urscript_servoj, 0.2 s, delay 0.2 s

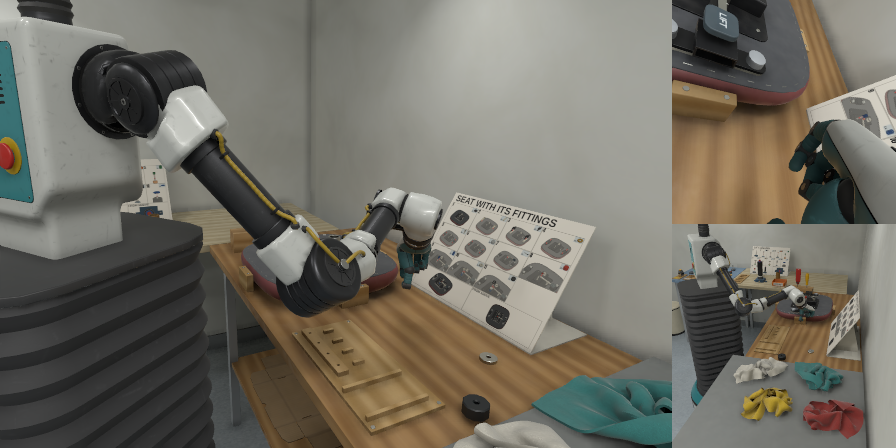R joints 13 37 93 50 -70 -21, 497 -398 82, 0 0 -100, 93 37 0, 28, tips 16 17 106, 16 77 108, 6 44 74, -10 40 66, -21 39 60. Torso joints 399. Base. Camera -411 -654 473, 87 42 -26, 44 -90 2
servoj([0.2314, 0.6380, 1.6181, 0.8654, -1.2221, -0.3588])
rq_move(180)
set_thumb([0.016, 0.017, 0.106])
set_index([0.016, 0.077, 0.108])
set_middle([0.006, 0.044, 0.074])
set_ring([-0.010, 0.040, 0.066])
set_little([-0.021, 0.039, 0.060])
set_torso([0.399])
set_base([0.000, 0.000, 0.0000])

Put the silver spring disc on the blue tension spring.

servoj([0.0957, 0.8299, 1.4996, 0.9825, -0.9756, -0.2604])
rq_move(179)
set_thumb([0.016, 0.016, 0.107])
set_middle([0.006, 0.044, 0.073])
set_little([-0.021, 0.039, 0.059])
set_base([0.000, 0.000, -0.0002])
